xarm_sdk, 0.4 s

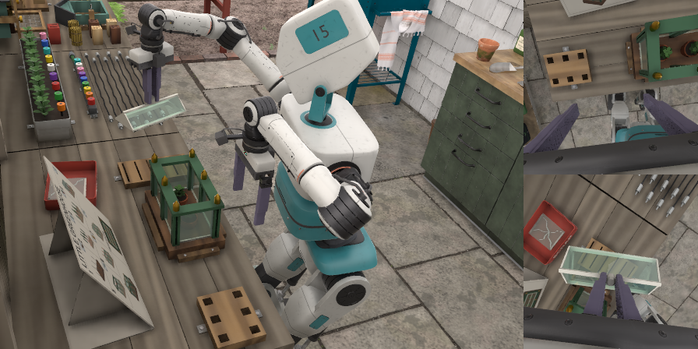R 500 -304 268, 1 -1 -100, -84 -54 0, 18. L 305 205 247, 1 0 -100, 17 -99 0, 128. Base. Camera 614 1207 1079, -26 -77 -58, -96 24 11
right.set_servo_cartesian([500.3, -304.4, 268.4, -179.9, -0.5, -57.1])
right.set_gripper_position(118)
left.set_servo_cartesian([304.7, 204.7, 247.1, 179.7, -0.3, 9.6])
left.set_gripper_position(850)
base.move(0.0, 0.0, 0.0)

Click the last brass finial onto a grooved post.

right.set_servo_cartesian([483.8, -232.7, 268.5, -179.9, -0.3, -40.4])
right.set_gripper_position(3)
left.set_servo_cartesian([301.8, 215.6, 248.1, 180.3, -0.1, 9.6])
